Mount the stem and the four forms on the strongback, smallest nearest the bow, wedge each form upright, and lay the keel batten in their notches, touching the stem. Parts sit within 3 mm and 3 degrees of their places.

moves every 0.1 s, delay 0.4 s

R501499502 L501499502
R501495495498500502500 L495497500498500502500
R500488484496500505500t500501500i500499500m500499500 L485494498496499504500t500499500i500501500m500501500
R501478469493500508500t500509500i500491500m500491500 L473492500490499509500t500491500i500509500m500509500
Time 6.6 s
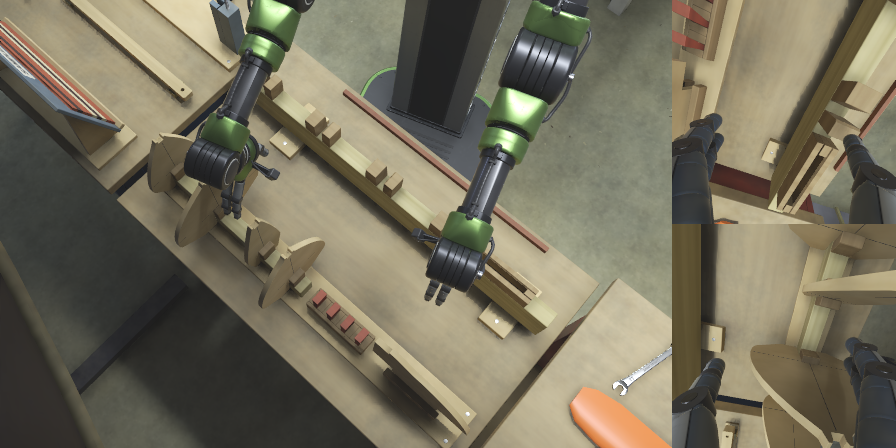C570 R451810385500600500459500409126t500425646i512574647m488574647e478724443 L552810339500600500541500591126t500575645i512426647m488426647e578723397

R503470456490500512500t500505502i500498501m500498501 L462490505484500514500t500488500i500512500m500512500
R505462448488499513500t500502500i500499500m500499500 L457486514480501518500t500489500i500511500m500511500
R506456444487499514500t500507499i500493499m500493499 L454476524478501520500t500489500i500511500m500511500
R506450443486499514500t500509499i500490499m500490499 L456467532479501519500t500489500i500511500m500511500
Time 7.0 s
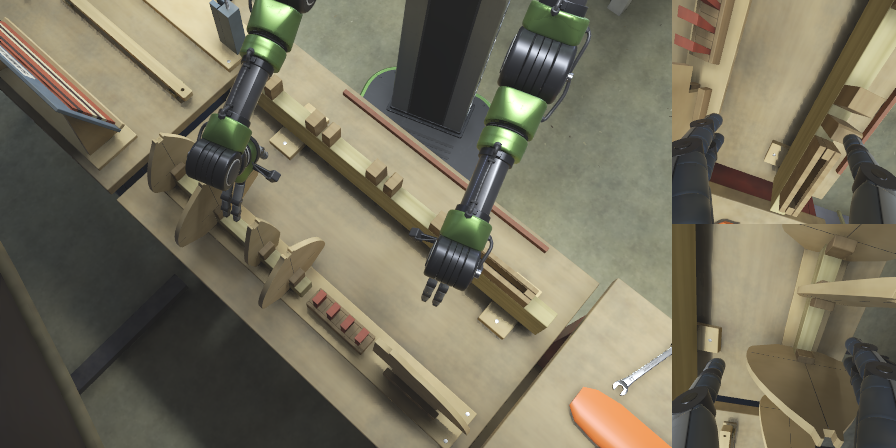C570 R451808382497600498459497409126t500426646i512573647m488573647e478724443 L549809338497600497541503591126t500574646i512427647m488427647e578724398

R505446445485499514500t500509499i500490499m500490499 L458462537480501518500t500489500i500511500m500511500
R505444446485499514500t500510499i500489499m500489499 L461460538483500516500t500489500i500511500m500511500
R505443447485500513500t500511500i500488500m500488500 L464462537484500515500t500489500i500511500m500511500
R504443448484500513500t500512500i500488500m500488500 L470466533487500513500t500489500i500511500m500511500
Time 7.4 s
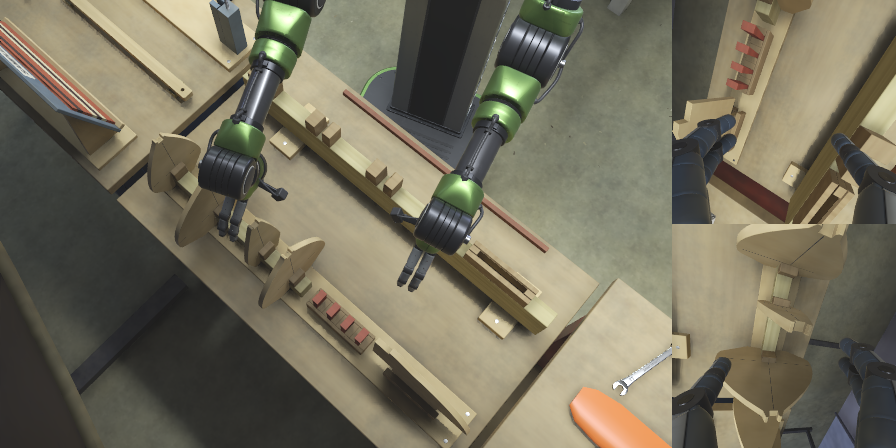C570 R452796364483597485461479410113t500434646i512565647m488565647e482721438 L534804342479595476538530587101t500560646i512442647m488442647e581736413

R505445450483500513500t500512500i500487500m500487500 L477473527490500511500t500489500i500511500m500511500
R504450457484500512500t500512500i500488500m500488500 L485480519494500507500t500489500i500512500m500512500
R504459466487500509500t500512500i500488500m500488500 L492489511497500504500t500498500i500502500m500502500
R503471477491500506500t500512500i500488500m500488500 Lt500490498i500508499m500508499
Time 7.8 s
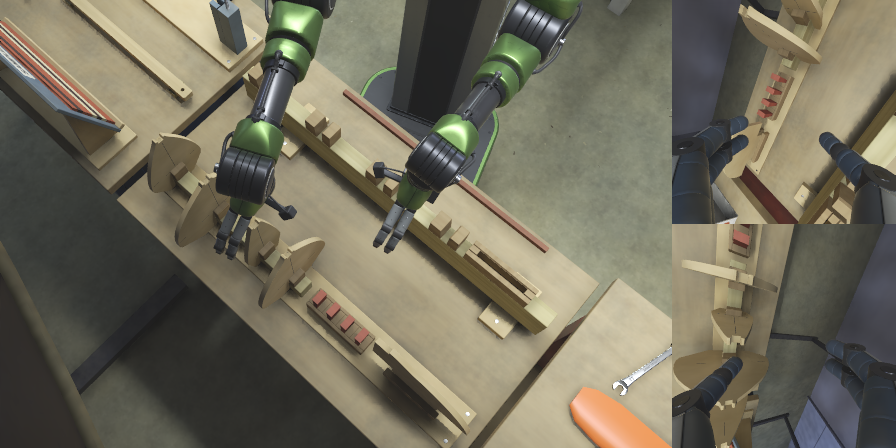C570 R453778346468590470466459415087t500447646i512551646m488551646e486716432 L521791353463583458531553579074t500546646i512455647m488455647e587745431

R502484488t500504500i500497500m500497500 Lt500498500i500501500m500501500
Rt500511498i500491499m500491499 L500499501t500490498i500508499m500508499
Rt500502500i500499500m500499500 Lt500499500i500502500m500502500
R500499502499500500500t500511498i500492499m500492499 Lt500493499i500506499m500506499
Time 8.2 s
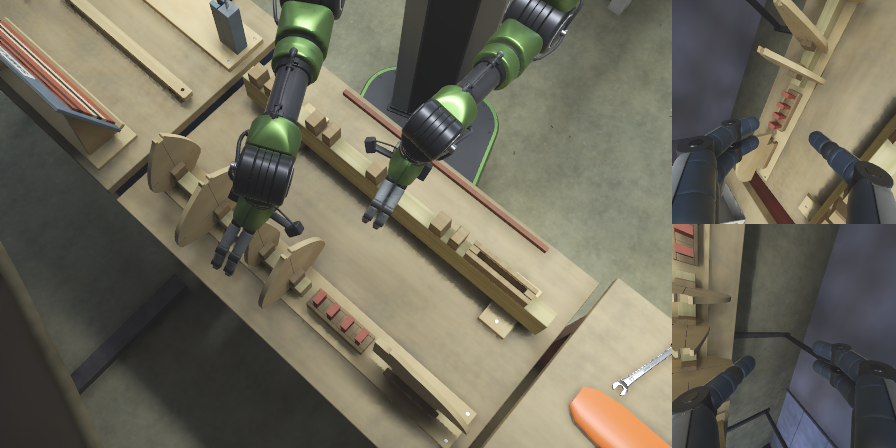C570 R454763332458580457472443423062t500460646i512539646m488539646e490711428 L516785359457577453526561575054t500536646i512465647m488465647e590747438

R500499502t500500501i500500501m500500501 Lt500502501i500500501m500500501
Rt500499500
Rt500496501
Li500499500m500499500
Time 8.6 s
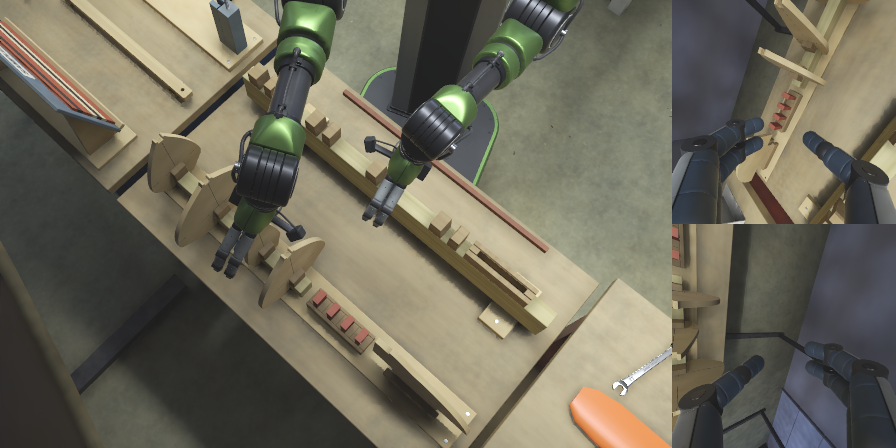C570 R454760329456577453474439425044t500470645i512531646m488531646e490709427 L516785359457577453526561575042t500529645i512470646m488470646e590747438

R500499502
R500498503 L500499502
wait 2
R501499502
L501499501
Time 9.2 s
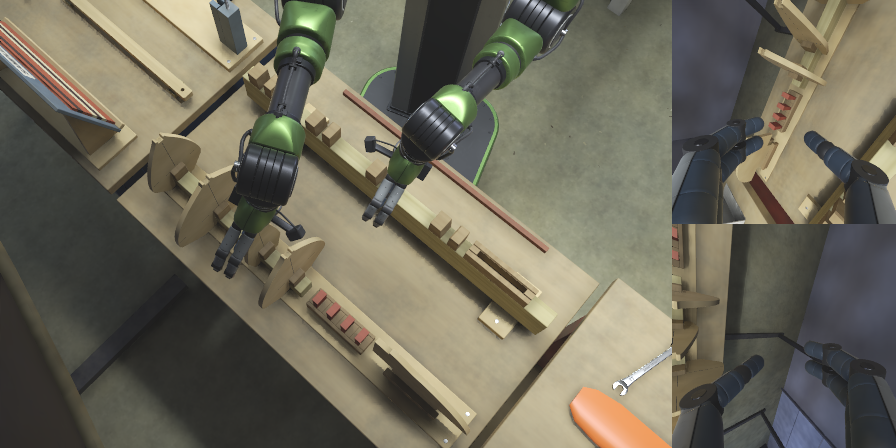C570 R454760329456577453474439425044t500469645i512530647m488530647e490710427 L516785359457577453526561575044t500531646i512470647m488470647e590747438

hold
L501500501
R500503501e499501498 L500504501e499504498
R500511502e499509498 L500511501e499511498
R500520502e499517498 L500520501e499519498
R500529502e500522498 L500528501e499524499
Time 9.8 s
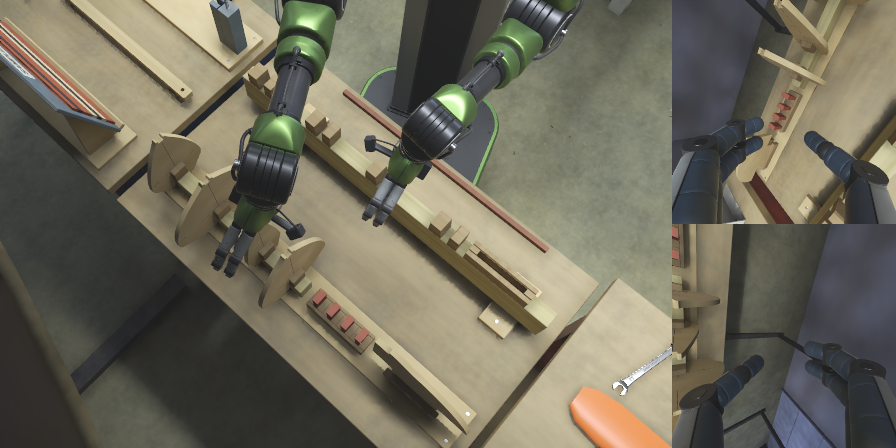C570 R454759329456577453474439425044t500469645i512530647m488530647e490710427 L516785359457577453526561575044t500531646i512470647m488470647e590747439

R500530501e500524498 L500531501e500526499
R501530501e500524498 L501530501e500527499
R501527501e500524498 L501528501e499527499
R501526502e500524498 L501526501e499527498
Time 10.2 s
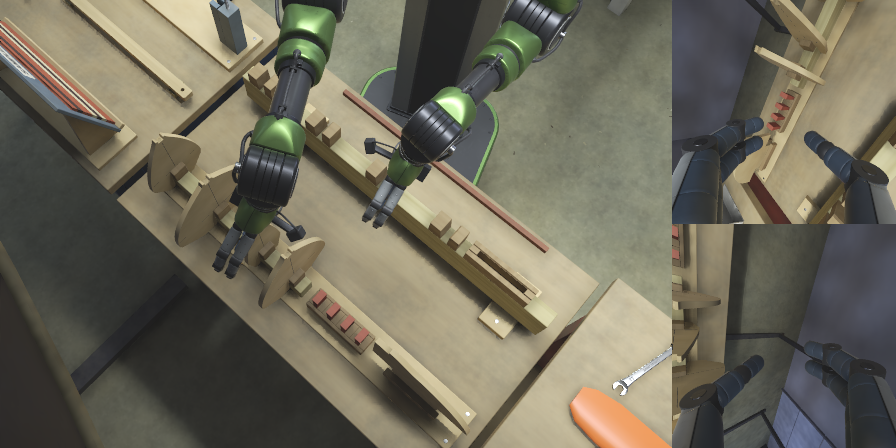C570 R454763329456577453474439425044t500469645i512530647m488530647e490713427 L516788359457577453526561575044t500531646i512470647m488470647e590750439

R501525502e499524498 L501526501e499527498
R500524502e499524498 L500524501e499527498
R500519501e499523498 L500519501e498526497
hold
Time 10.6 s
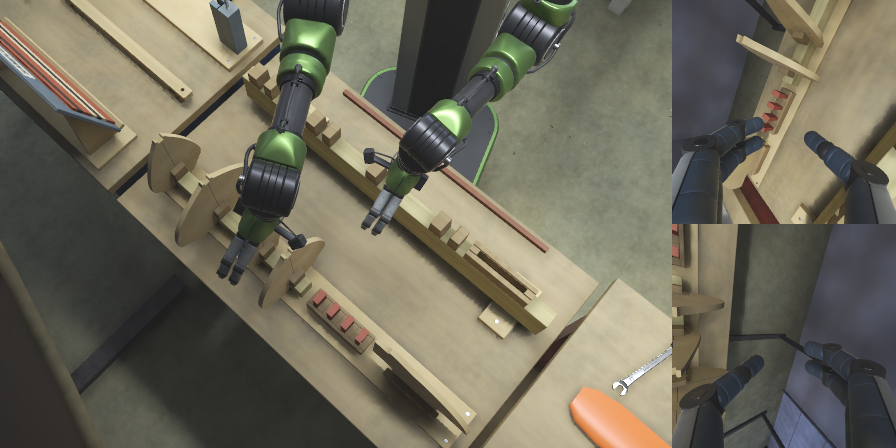C570 R454773329456577453474439425044t500469645i512530647m488530647e490722427 L516798359456577453526561575044t500531646i512470647m488470647e590759439

hold
hold
hold
hold
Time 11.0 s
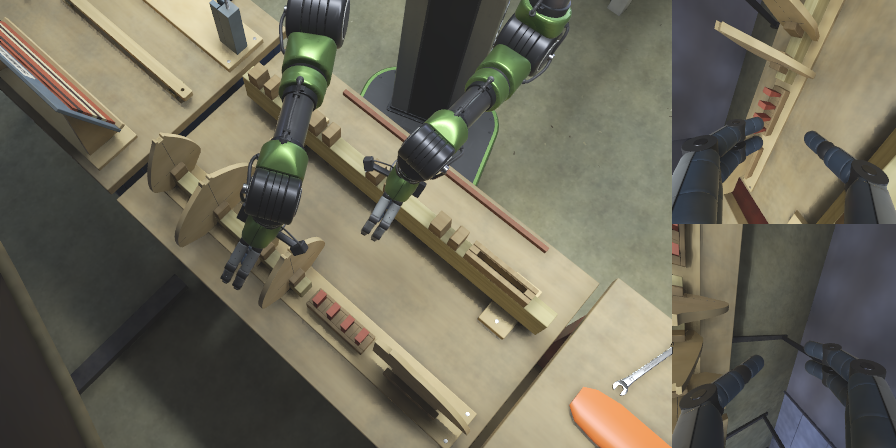C570 R454780329456577453474439425044t500469645i512530647m488530647e490731427 L516806359456577453526561575044t500531646i512470647m488470647e590768439

hold
hold
B500501496
B499502486
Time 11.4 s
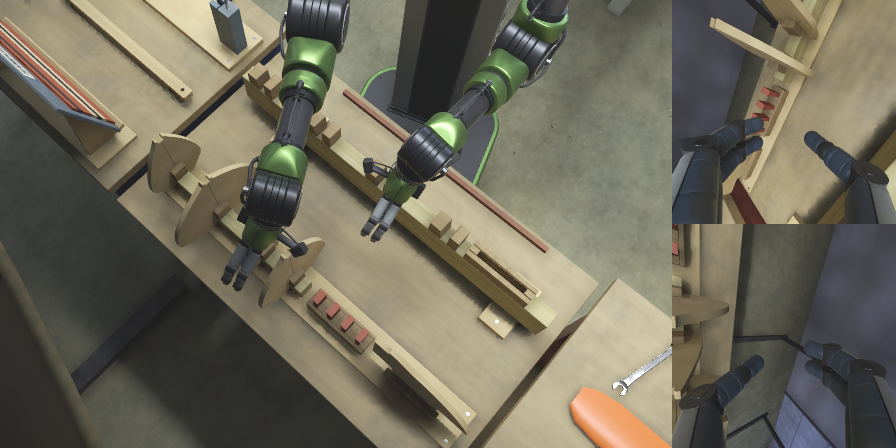C570 R454782329456577453474439425044t500469646i512530647m488530647e490733427 L516807359456577453526561575044t500531646i512470647m488470647e590770438

B499504472
B498506459
B498507447
B497509437
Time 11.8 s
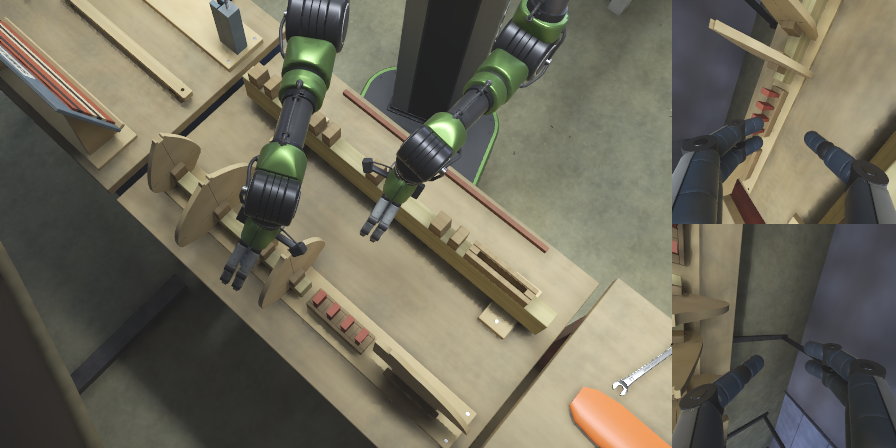C570 R453782330456577453473439425044t500469645i512530647m488530647e490733427 L515807360456577453527561575044t500531646i512470647m488470647e590770438

B497510430
B496511425
B497511423
B497511424
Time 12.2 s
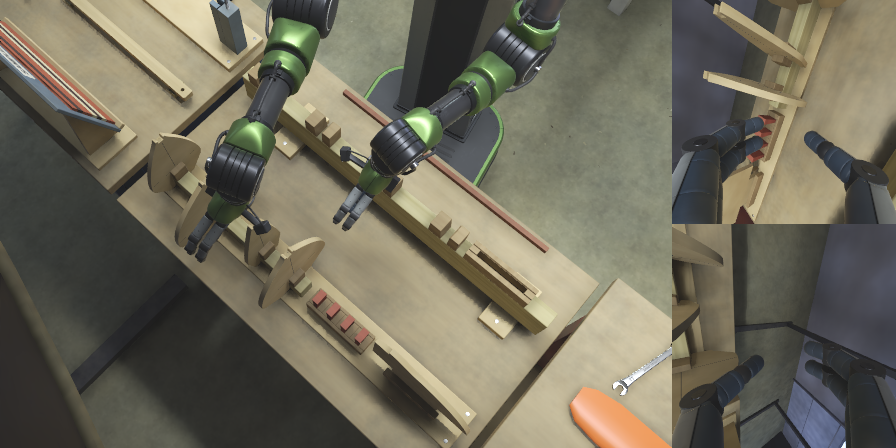C570 R434782345450577459464439430044t500469645i512530647m488530647e485733436 L500807367450577459536561571044t500531646i512470647m488470647e585770436

B497510429
B497509436
B498508444
B498506455
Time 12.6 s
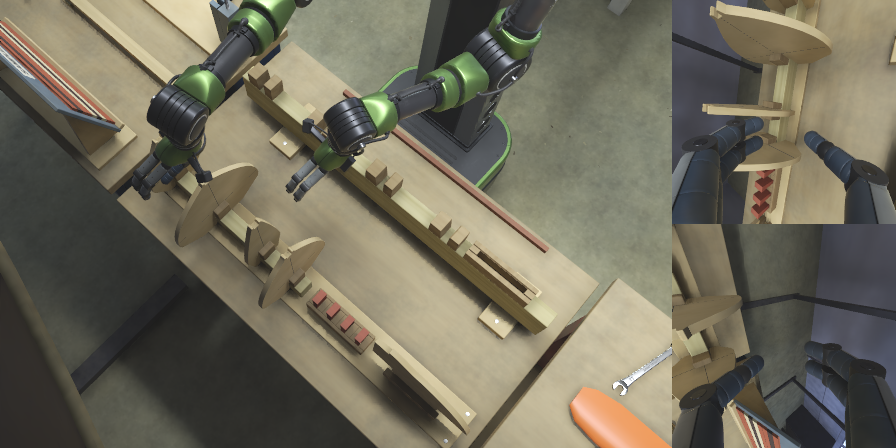C570 R409782376443577471449439439044t500469645i512530647m488530647e478733453 L478807383443577471551561561044t500531646i512470647m488470647e576770432

B498504469
B499502483
hold
hold
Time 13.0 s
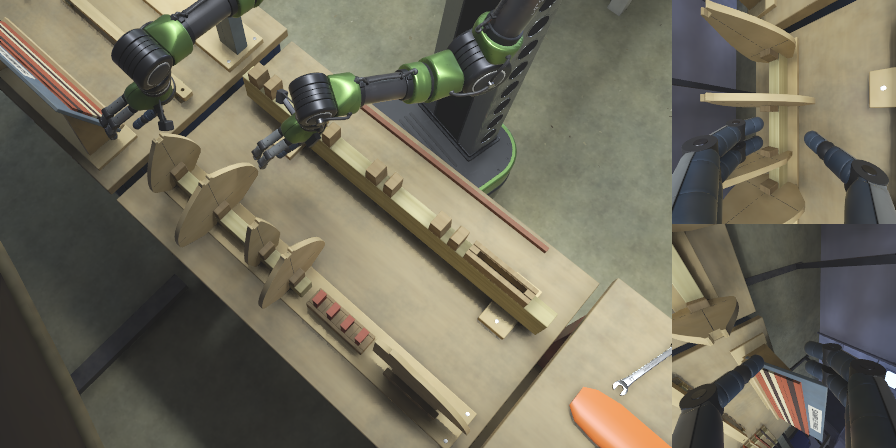C570 R393782406438577482439439449044t500469646i512530647m488530647e475733470 L462807400438577482561561551044t500531646i512470647m488470647e567770430

hold
hold
hold
L508498489504494500500
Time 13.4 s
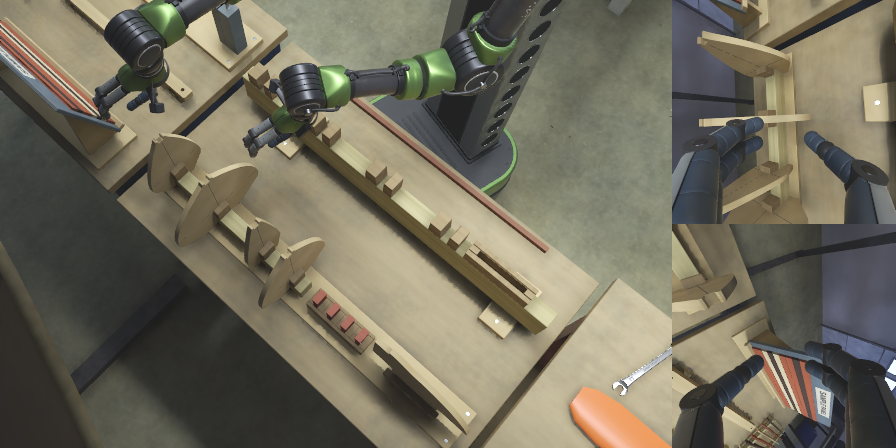C570 R390782413438577485437439452044t500469646i512530647m488530647e475733475 L459807405438577484563561548044t500531646i512470647m488470647e564770430

L515497476509486500500
L524496460517475500500
L530495450522466500500
L536493443526460499500
L540491440527457498500i500501500m500501500
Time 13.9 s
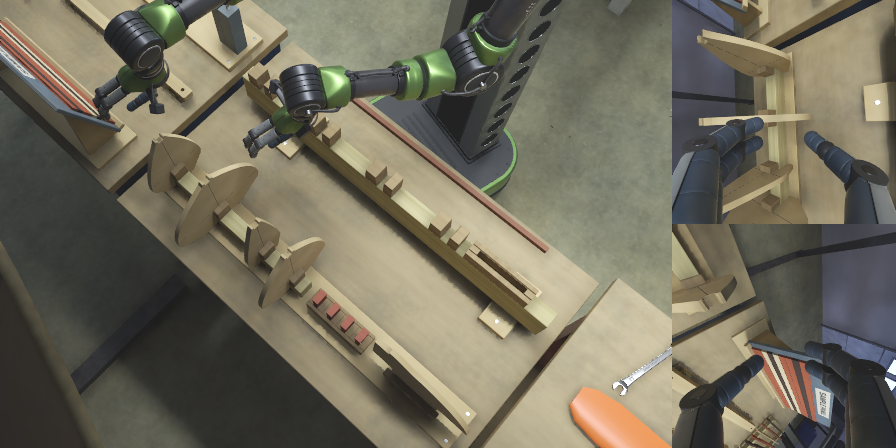C570 R390782413438577485437439452044t500469645i512530647m488530647e475733475 L459807404438577484563561548044t500531646i512470647m488470647e564770430

L543488438526456497500
L546486438525457496500t500499500
L548485438522458495500
L549484438521458494500
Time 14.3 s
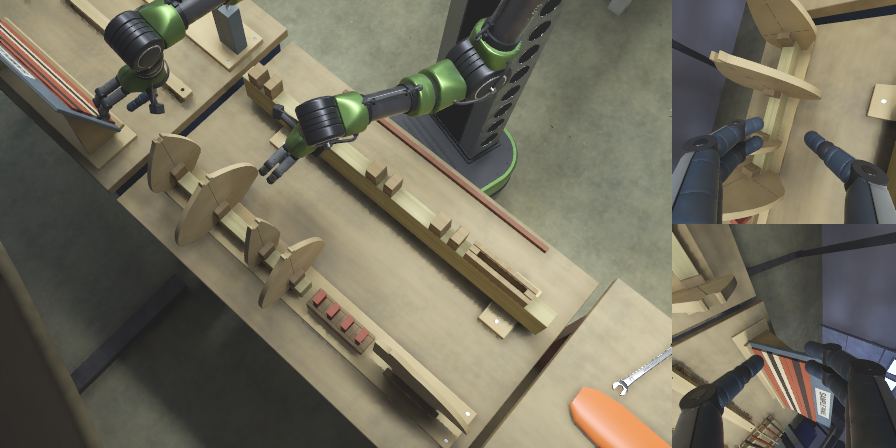C570 R390782413438577485437439452044t500469646i512530647m488530647e475733475 L468806389444581482541546579044t500531646i512470647m488470647e567770426

L549484438519458492500
L549485438518457491500i500501500m500501500
L548487437517456491500
L547490436516454491500
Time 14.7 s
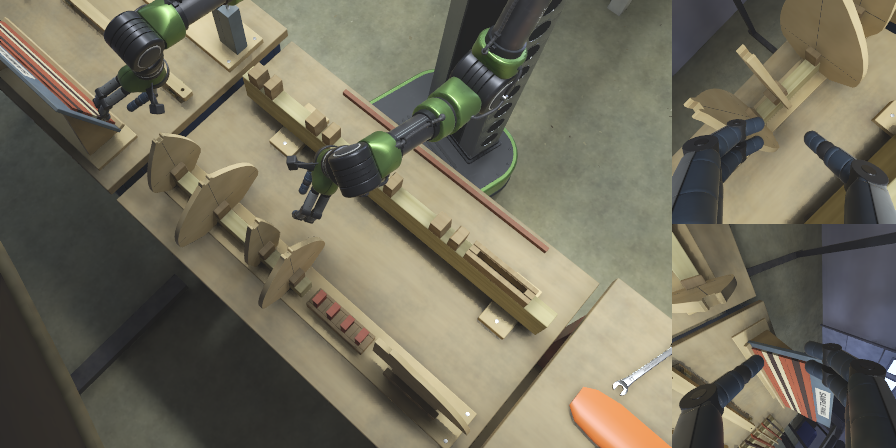C570 R390782413438577485437439452044t500469645i512530647m488530647e475733475 L480803371455587482503522598043t500531646i512470647m488470647e569770419

L546494435515451491500
L544498435514449491500t500499500i500501500m500501500
L542501435512448492500
L541503436510448492500
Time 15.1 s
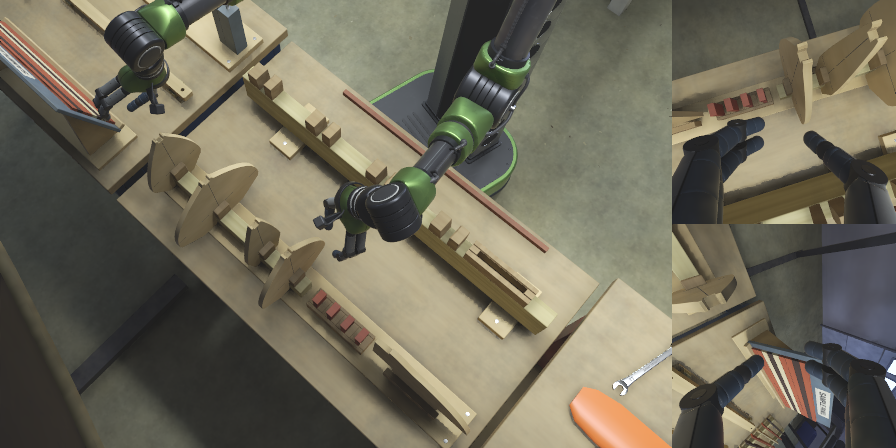C570 R390782413438577485437439452044t500469646i512530647m488530647e475733475 L498798347473595485452500588042t500530646i512471647m488471647e569767409

L540503436508448493500
L541503437506447493500
L541502438505447494500
L542502440504447494500
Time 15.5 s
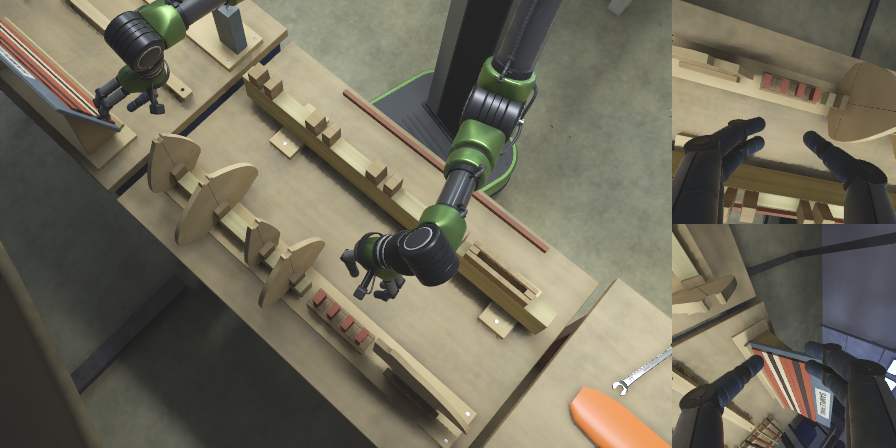C570 R390782413438577485437439452044t500469645i512530647m488530647e475733475 L513797325490599492412495548041t500530646i512472647m488472647e570763398

L539502445503448495500
L535503451502450495500
L526505464501458495500
L517507477500468496500
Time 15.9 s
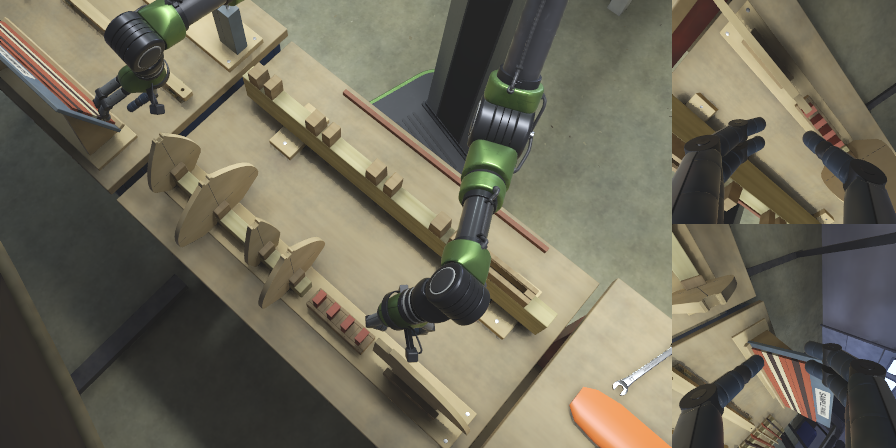C570 R390782413438577485437439452044t500469646i512530647m488530647e475733475 L527799304501600500401501490040t500529646i512472647m488472647e571758387

L508505489499481497500
hold
hold
L500499501499499500500
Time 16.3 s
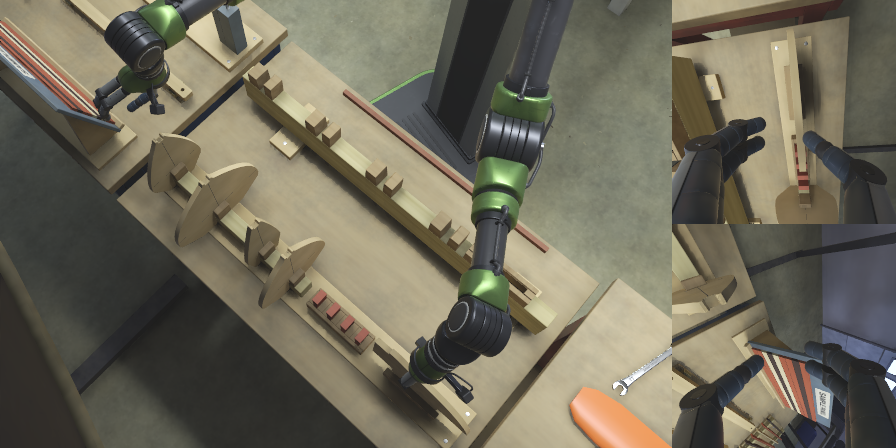C570 R390782413438577485437439452044t500469645i512530647m488530647e475733475 L539800287504600506422507438040t500529646i512472647m488472647e572751378

hold
hold
R511502494497503500500 L494508502t500495500i500506500m500506500
R524505485492507499500 L488517502500501500500
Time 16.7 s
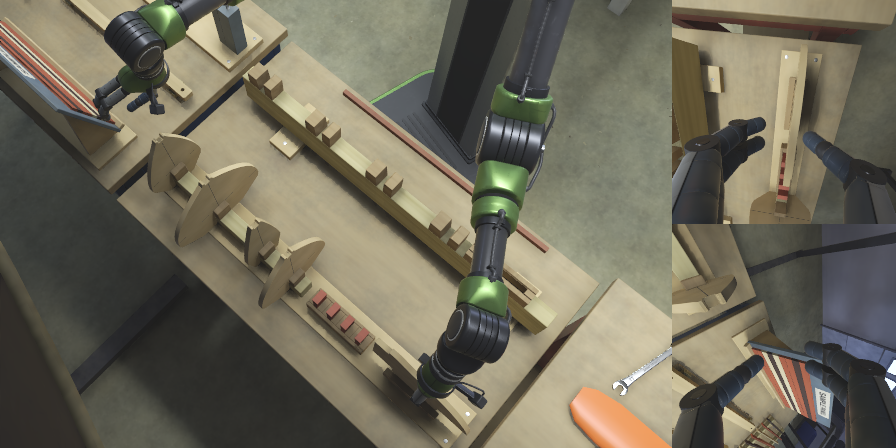C570 R390782413438577485437439452044t500469645i512530647m488530647e475733475 L541802284506600507433509426040t500529646i512472647m488472647e572750377

R541510474486512498500 L485523503t500495500i500506500m500506500
R553513466480517497500i500499500m500499500 L487524502499502499500t500497499i500503499m500503499
R561513461477520495500 L492526503t500490497i500508498m500508498
R566513460475522494500t500501500 L496527502t500498499i500502499m500502499
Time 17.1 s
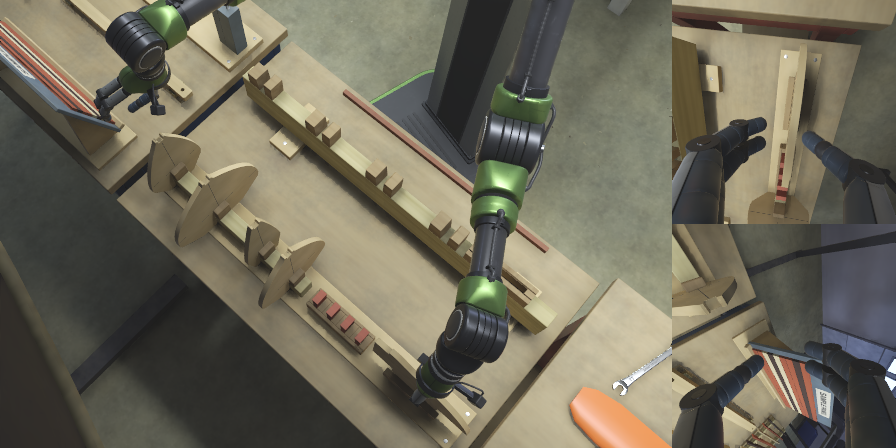C570 R392783412437576484436438454044t500469645i512530647m488530647e475733475 L540803284505600507434509426036t500527646i512474647m488474647e572750377

R569511460474522492500 L499528502t500494499i500506499m500506499
R571510461473522490500i500499500m500499500 L500525502t500501502i500501501m500501501
R571508463472522489500 L500518502t500499502i500503501m500503501
R572508465472522487500t500501500i500498500m500498500 Lt500498501i500503501m500503501
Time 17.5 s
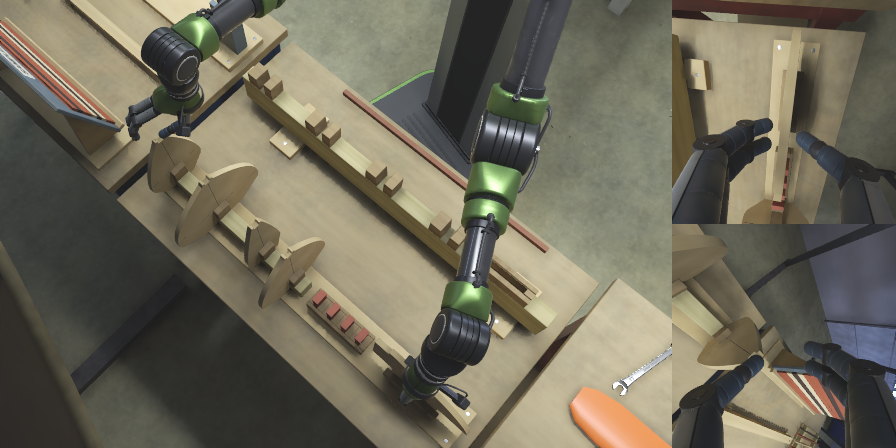C570 R408787400437575480428434481043t500469646i512530647m488530647e483741475 L536812284506600506432509427022t500520644i512481646m488481646e570750377

R573507467472522486500i500499500m500499500 Lt500496500i500504500m500504500
R574506468473522484500 Lt500495500i500505500m500505500
R573504471473522482500 Lt500495500i500505500m500505500
R569503474473521481500 Lt500495500i500505500m500505500
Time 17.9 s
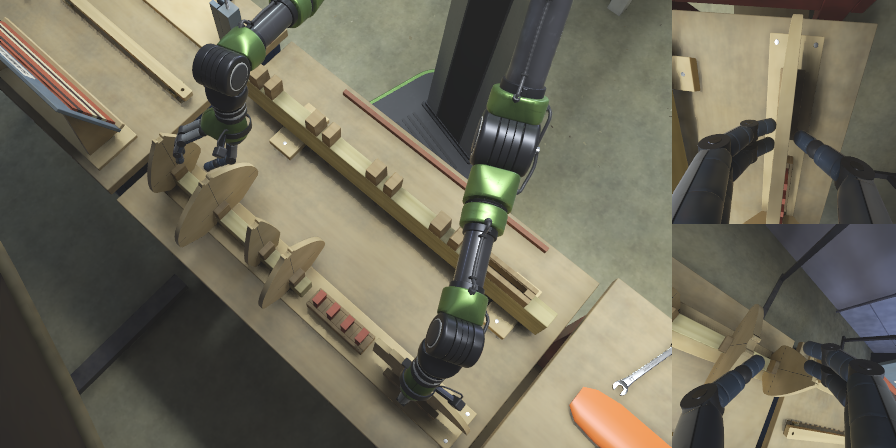C570 R431790386439574474421442520042t500470645i512529647m488529647e495750477 L536820284506600506432509427018t500519645i512484646m488484646e569749376

R555505480476519482500 Lt500496499i500503499m500503499
R539506486480516485500 Lt500488494i500509496m500509496
R521506492487510491500 Lt500480489i500516492m500516492
R510503497493505495500 L500497502t500478488i500517491m500517491
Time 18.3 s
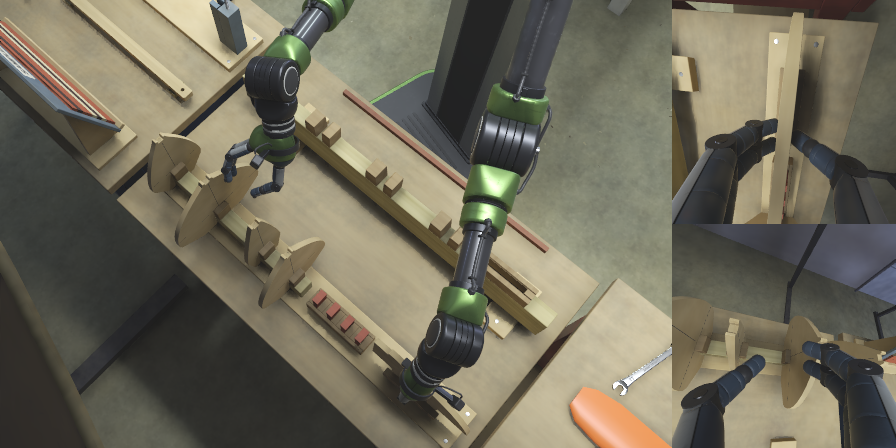C570 R455792375444576466423467554040t500471645i512528647m488528647e506757482 L536820284506600506432509427010t500514646i512488647m488488647e569749376

L500491501i500518492m500518492
L500483502
L501473502
L501467502i500518492m500518492
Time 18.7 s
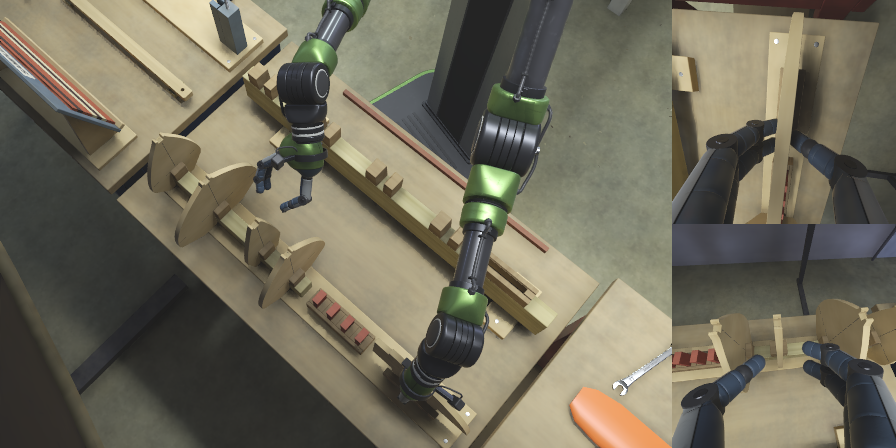C570 R467794370450577460430491571040t500471645i512528647m488528647e513761486 L536820284506600506432509427007t500513645i512489647m488489647e569749376

L502463503
L504463506500500501500
L513465516
R500499502 L523467528501500501500
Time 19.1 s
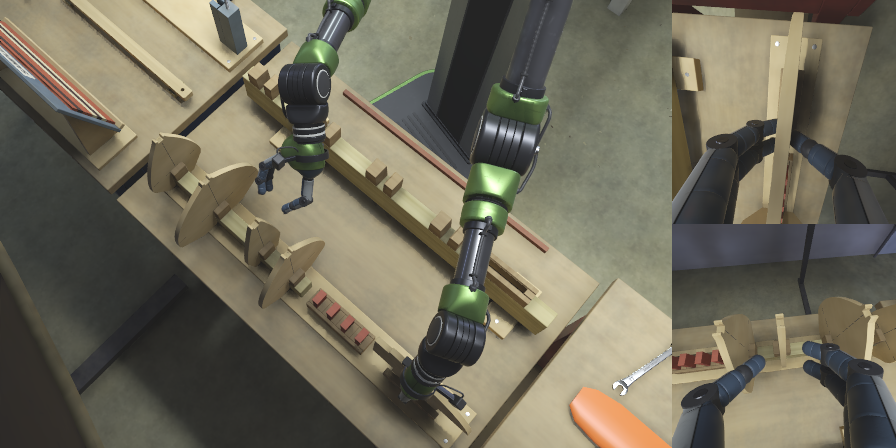C570 R468794370450576459431494572040t500471645i512528647m488528647e513761487 L536815284507600506432509427006t500512644i512489646m488489646e569749377

L534470541
L541471550502501501500
L545474556
L546475558
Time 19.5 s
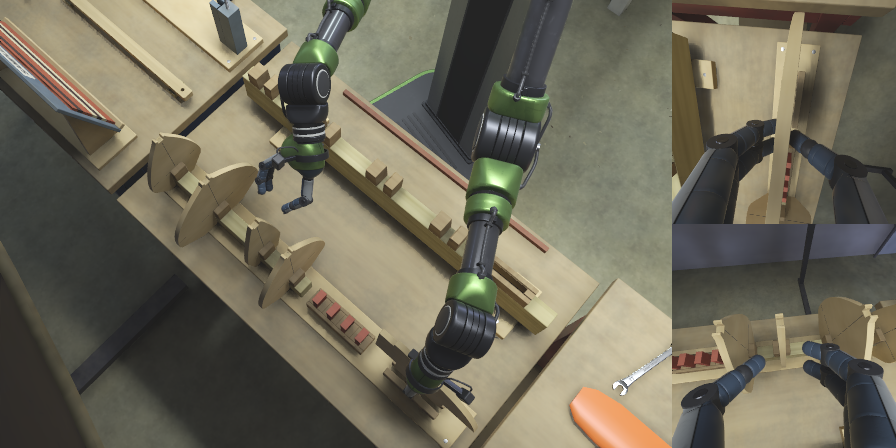C570 R468795370450576459431494572040t500471645i512528647m488528647e513761487 L538804287506600505432508427006t500512644i512489646m488489646e571751379

L546477558
L546478559
L545478559501500499500
L545479559
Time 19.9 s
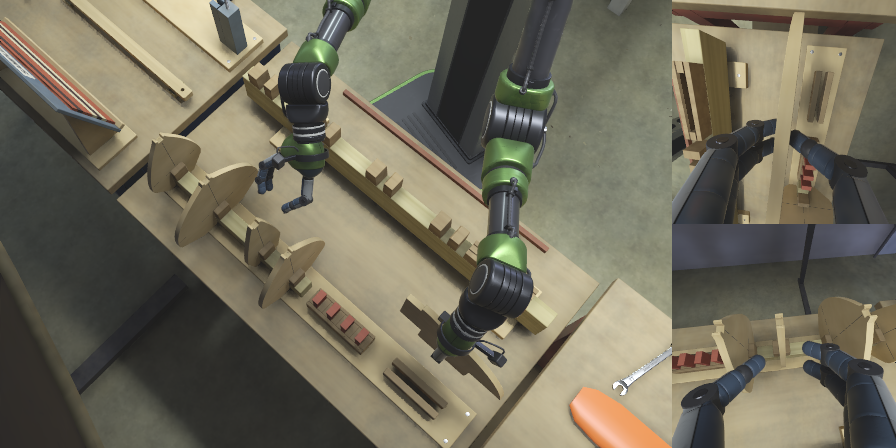C570 R468794370450576459431494572040t500471645i512528647m488528647e513761487 L551795302504600506432508427006t500512644i512489646m488489646e577761391

L542480557501499498500
L538484552
L529492541500499499500
L521499530
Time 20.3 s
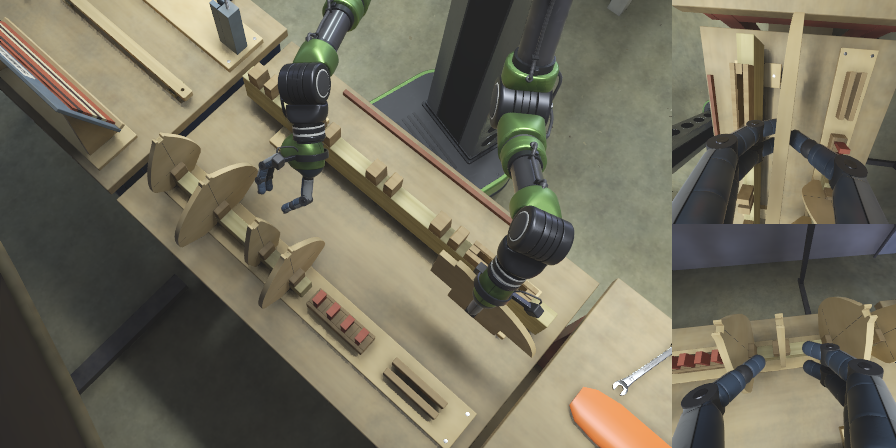C570 R468795370450576459431494572040t500471645i512528647m488528647e513761487 L566788321504600506432508427006t500512644i512489646m488489646e584768406

L512503517
hold
hold
hold
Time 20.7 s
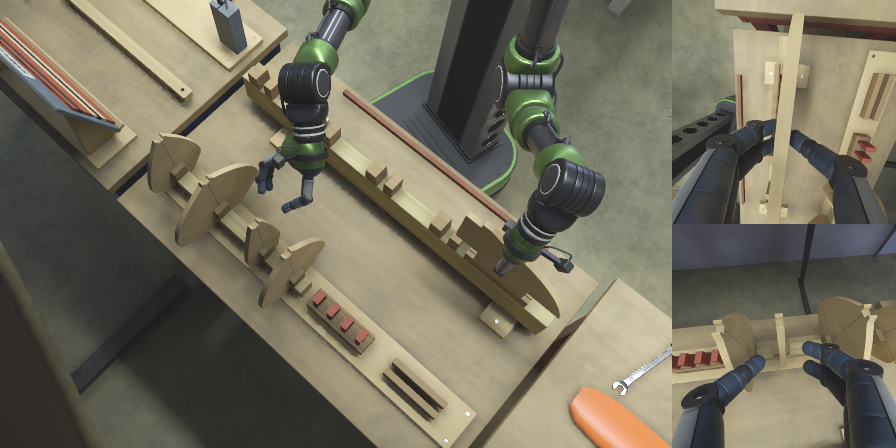C570 R468794370450576459431494572040t500471645i512528647m488528647e513761487 L577784336506600506433508427006t500512644i512489646m488489646e587772418

L500498502
hold
hold
hold
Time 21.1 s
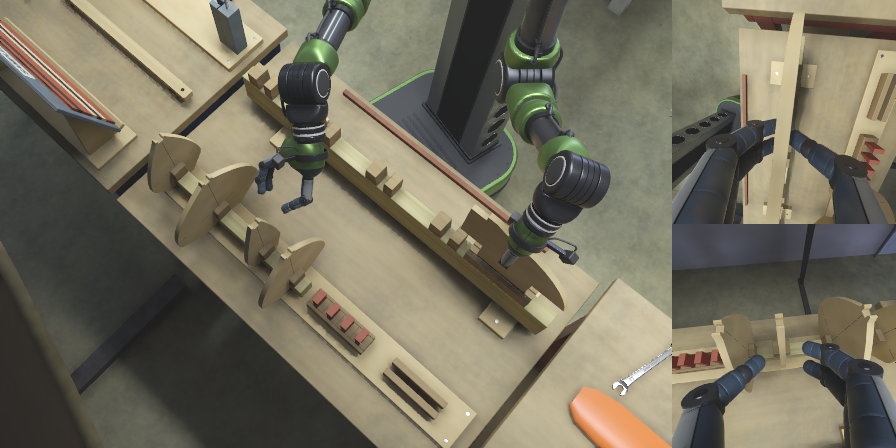C570 R468795370450576459431494572040t500471645i512528647m488528647e513761487 L580785339506600506433509427006t500512644i512489646m488489646e588772423

R500499502 L500498503t500480490i500519491m500519491
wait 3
L500503501500500499500
L501508501500501498500
L501511501
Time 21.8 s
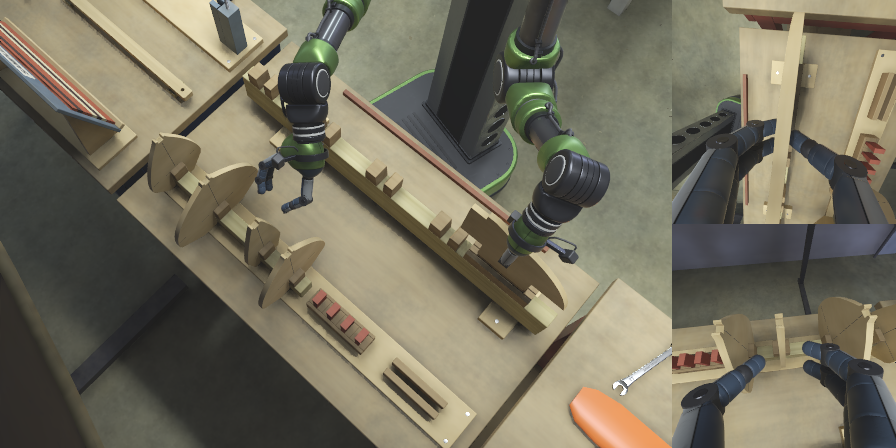C570 R468794370450576459431494572040t500471645i512528647m488528647e513761487 L579784339506600506433509427006t500512644i512489646m488489646e588772423

L501511501
L501511501
L500513502
L500516502
L500517502
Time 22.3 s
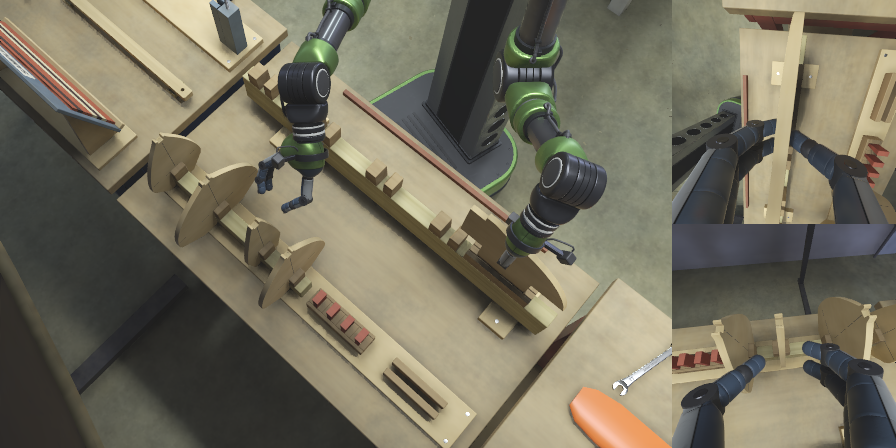C570 R468794370450576459431494572040t500471645i512528647m488528647e513761487 L580787339507600507432510427006t500512644i512489646m488489646e588772424

L500516501
L500513501
hold
L500503502
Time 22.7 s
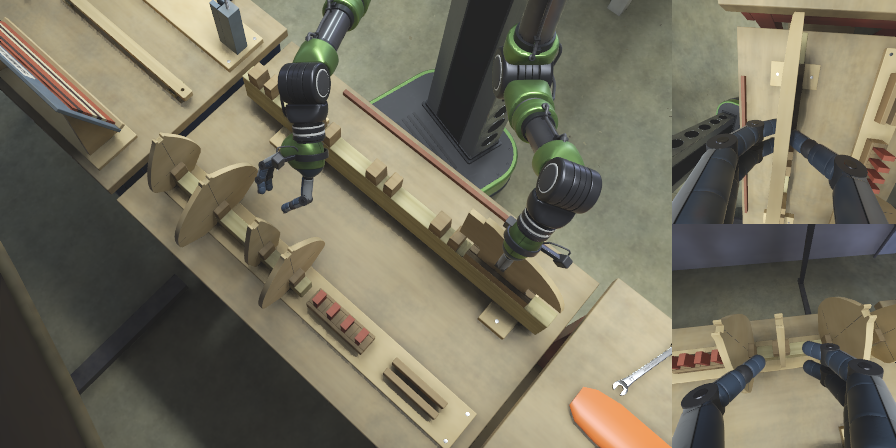C570 R468794370450576459431494572040t500471645i512528647m488528647e513761487 L580791339508599507432510427006t500512644i512489646m488489646e588773426

hold
hold
R497511498t500504500i500495500m500495500 Lt500485494i500515494m500514494
R494524495t500505500i500494500m500494500 L500499502t500495498i500505498m500505498
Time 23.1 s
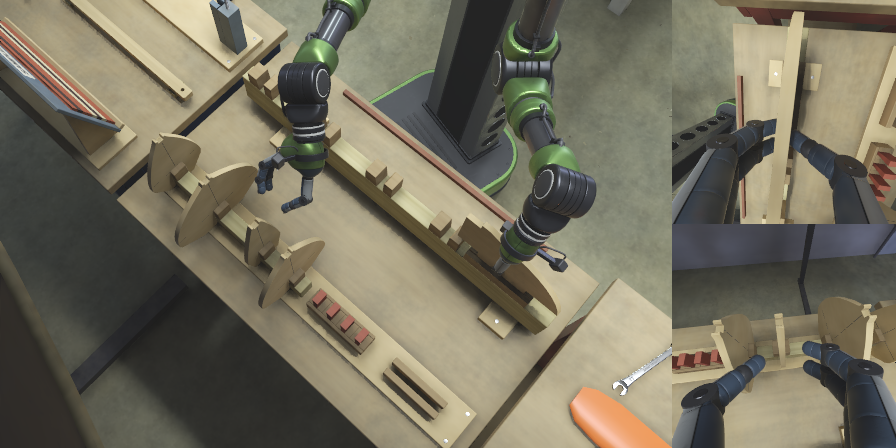C570 R468794370450576459431494572040t500471645i512528647m488528647e513761487 L579796339508599507432510427006t500512644i512489646m488489646e588773428

R490537492t500505500i500494500m500494500 Lt500501500i500499500m500499500
R489543490t500505500i500494500m500494500 L500496501t500502500i500498500m500498500
R488546490t500501500i500498500m500498500 L500487500t500503500i500497500m500497500
R489546490t500507498i500494498m500494498 L501477498500502501500t500504500i500496500m500496500
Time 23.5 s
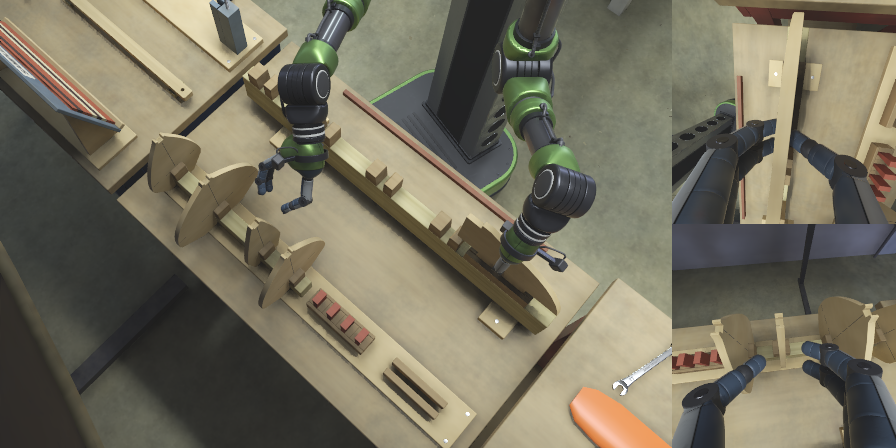C570 R468795370450576459430494572039t500472645i512527647m488527647e513761487 L580797339508600506432510427006t500512644i512489646m488489646e588773428

R490542491t500503500i500499500m500499500 L510471493500505504500t500512500i500487500m500487500
R492535492t500505499i500495499m500495499 L522472486501509508500
R495523496t500501501i500498501m500498501 L537478476500513511500t500509501m500490500
Rt500503500i500496500m500496500 L550487468500516513500
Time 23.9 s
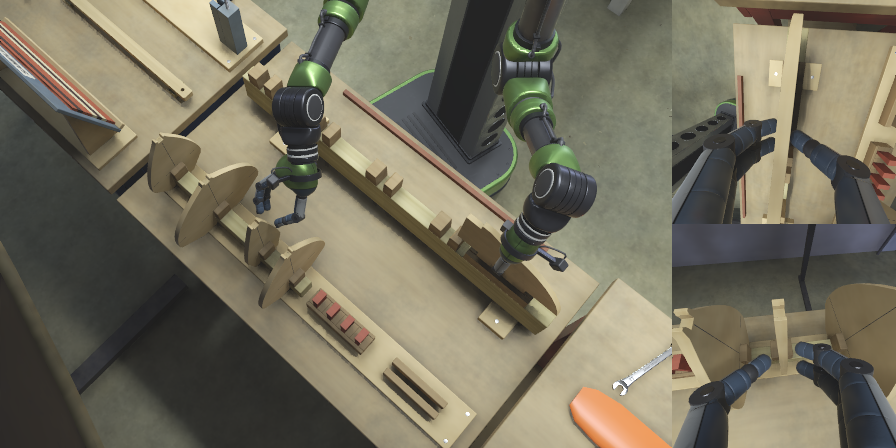C570 R464810366450577459431493572026t500477645i512520647m488520647e511759483 L579795339508599507432510427013t500515645i512486647m488486647e588773428

Rt500503500i500496500m500496500 L558499462498519514500t500502500i500498500
R500500502t500504500i500495500m500495500 L562510459496521515500
Rt500504500i500495500m500495500 L560522458493524516500t500501500i500499500
Ri500495500m500495500 L557531459490526515500
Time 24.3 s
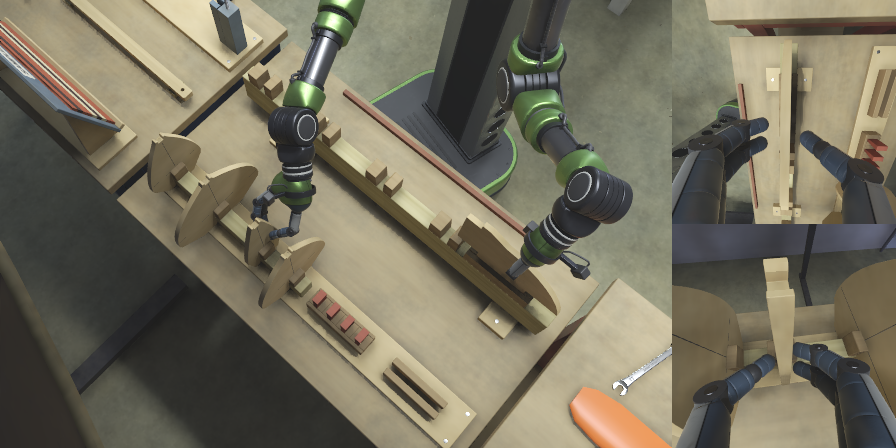C570 R461822363450576459431494572018t500482645i512516647m488516647e507754476 L586787334500600506424504435036t500527645i512474647m488474647e589772419

Rt500501500i500499500m500499500 L550539459486530513500
Rt500509496i500493497m500493497 L544544460483533509500i500499500m500499500
Rt500518491i500487493m500487493 L534544463479536504500
R501498501t500522489i500483492m500483492 L525541466476538498500
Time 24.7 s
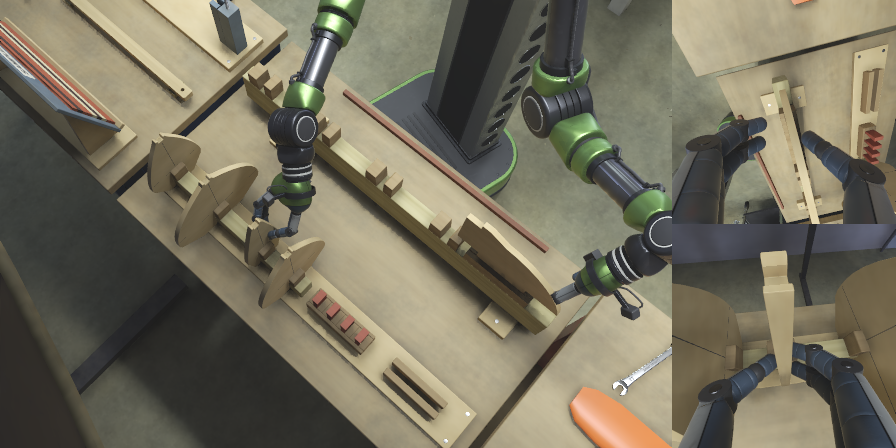C570 R461822363450576459431494572010t500485645i512512647m488512647e507753476 L606791320484599505411488456038t500528645i512473647m488473647e600766403

R500491501 L516535471474540493500
R500482502 L509529475473542488500t500501500
R500470502 L504522479474543486500
R501460502 L502516482476544485500
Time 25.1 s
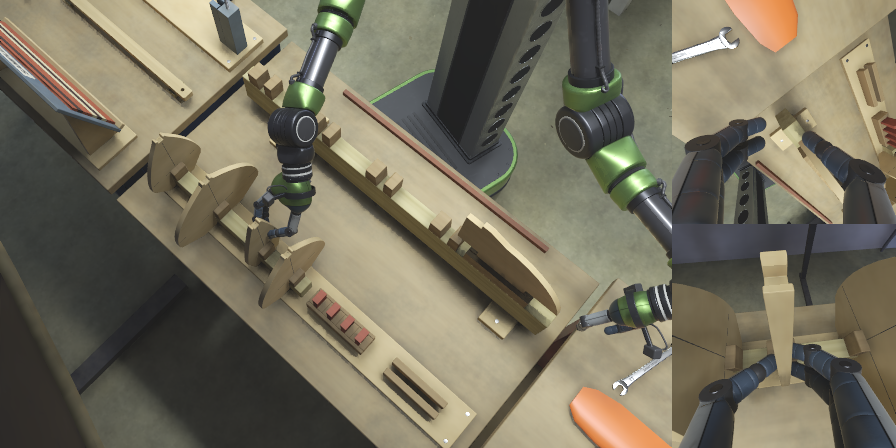C570 R461822363450576459430494572007t500487644i512511646m488511646e507753476 L620805306474596494404474495040t500529646i512472647m488472647e611757389

R501453502 L501510485479546485500
R501450502500501501500 L501505487482547485500i500499500
R501452502 L500500490485549487500
R502455501 L499495492487549488500
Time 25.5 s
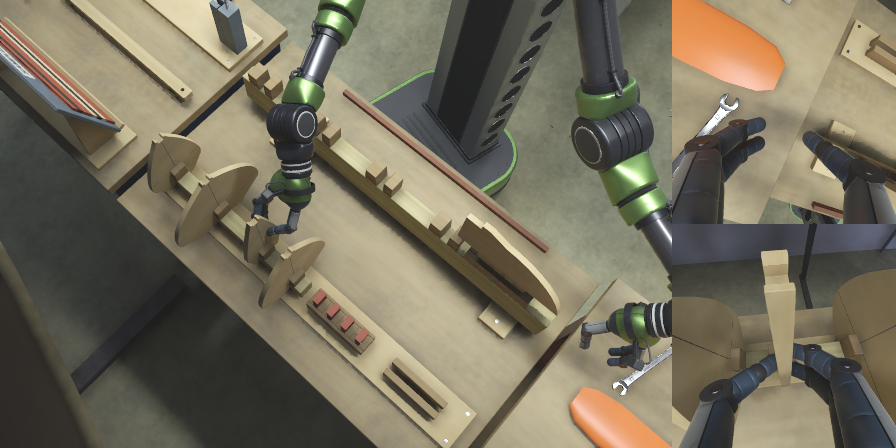C570 R461816363451576459430494572006t500487644i512511646m488511646e508754478 L623815297479595477411491545040t500529646i512472647m488472647e615749380

R512463504503500500500 L499491494489550490500
R526470507505501501500 L499488495490550490500m500499500
R545475512508501501500 L499485495491551492500
R560477516509501501500 L499484495491551493500
